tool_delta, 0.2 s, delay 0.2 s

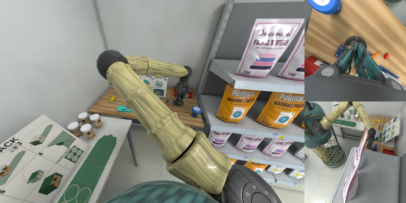R 227 500 665, 1 100 0, -99 1 -15, 7. Base. Head -30 38. Camera 602, 0 62 79, 100 0 0

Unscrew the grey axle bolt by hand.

R500500500500500402493 B500500500 E500500
